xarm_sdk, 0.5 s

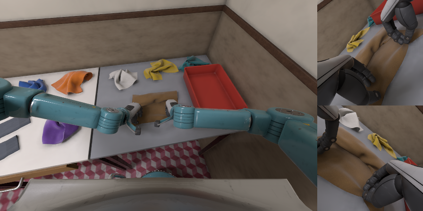R 434 -51 14, 2 6 -100, 100 5 3, 0, tips 16 42 122, 21 55 124, 4 55 124. L 414 100 18, 2 -7 -100, -97 24 -4, 22, tips 15 -29 124, 21 -65 126, 4 -65 126. Base. Head 0 57. Camera 143 0 555, 54 0 -84, 0 -100 0
right.set_servo_cartesian([433.6, -50.6, 14.4, 178.5, -3.1, 93.0])
right.set_gripper_position(0)
right.move_thumb(16.2, 41.7, 122.2)
right.move_index(21.3, 54.9, 124.0)
right.move_middle(4.0, 55.0, 124.1)
left.set_servo_cartesian([413.5, 99.7, 18.1, -177.8, -3.8, -103.8])
left.set_gripper_position(191)
left.move_thumb(14.8, -28.7, 124.5)
left.move_index(21.4, -65.3, 125.7)
left.move_middle(3.7, -65.4, 125.7)
base.move(0.0, 0.0, 0.0)
head.move(0.0, 57.3)

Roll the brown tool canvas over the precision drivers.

right.set_servo_cartesian([433.6, -50.6, 14.1, 178.5, -3.1, 93.0])
right.set_gripper_position(1)
right.move_thumb(16.2, 44.5, 121.3)
right.move_index(21.1, 52.6, 123.1)
right.move_middle(4.0, 55.0, 124.0)
left.set_servo_cartesian([414.7, 99.3, 14.2, -177.8, -3.8, -103.8])
left.set_gripper_position(145)
left.move_thumb(15.4, -33.5, 123.9)
left.move_index(21.4, -61.7, 125.2)
left.move_middle(3.7, -63.4, 125.7)
base.move(0.0, -0.1, 0.0)
